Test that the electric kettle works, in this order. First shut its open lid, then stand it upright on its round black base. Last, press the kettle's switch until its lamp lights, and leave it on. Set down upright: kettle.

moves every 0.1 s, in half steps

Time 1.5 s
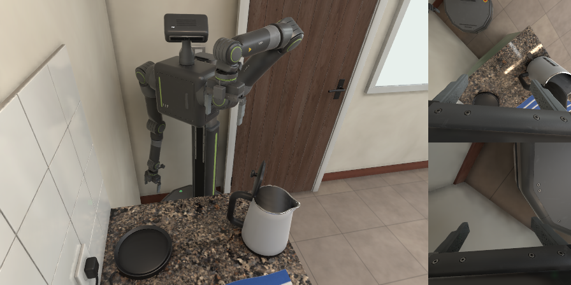C535 R401832584487599496581509442110e419706590 L511607440500600500584500446110e564549490

L499498504
R500498500e500498500 L499496502
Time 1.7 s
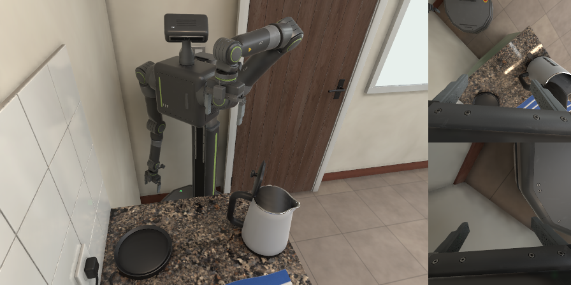C535 R401832584487599497581509442110e419706590 L511607440500600500584500446110e564549490

R500490500e500490500 L501488503e500490500
R499478502e500478500 L501478504e502480501
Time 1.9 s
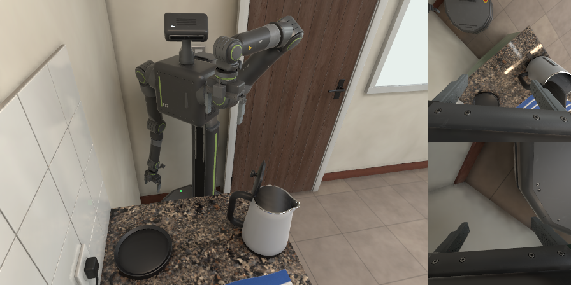C535 R401831584487599497581509442110e419705590 L511605440500600500584500446110e564548490

R499468502e498468499 L501468504e500470500
R499460502e501462503 L499460504e498462499
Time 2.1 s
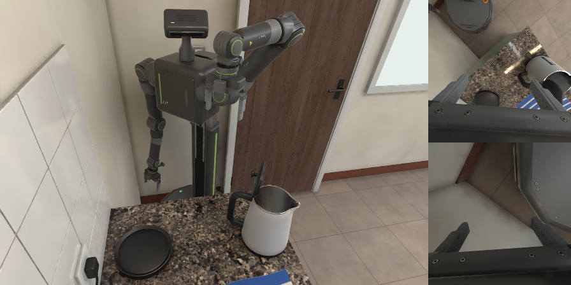C535 R401827584487599497581509442110e419702591 L511601440500600500584500446110e564545490

R499454502e510456514 L499452502e497456501
R499448502e517454525 L499448502e494454504
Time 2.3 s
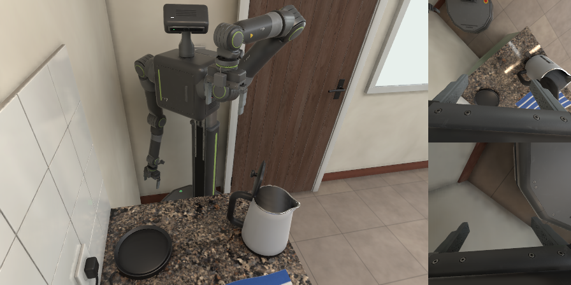C535 R401821584487599497581509442110e420697592 L511595440500600500584500446110e564540491

R501450503e513454519 L501450504e497456503
R500458500e501458503 L501456504e500458500
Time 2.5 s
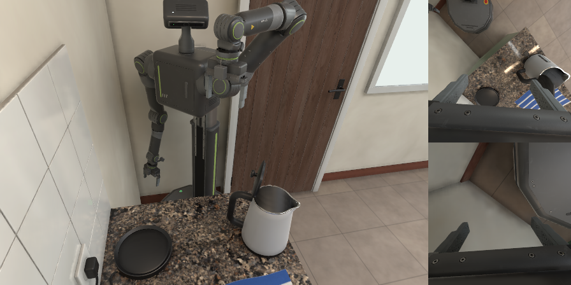C535 R401816584487599497581509442110e422692595 L511590440500600500584500446110e563535491

R500460500e499460497 L499460504e500460500
R500460500e500460500 L499458502e498458499
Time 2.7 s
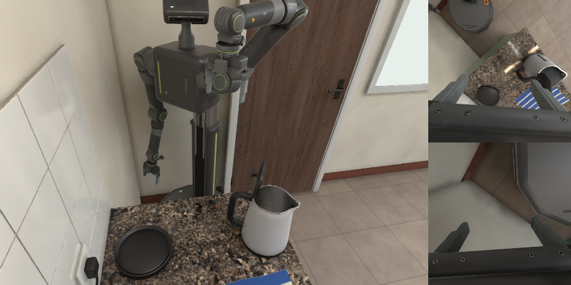C535 R401811584487599497581509442110e422687594 L511586440500600500584500446110e563530491

R499462502e499460497 L499460502e500460500
R499460502e500460500 L499460504e500460500
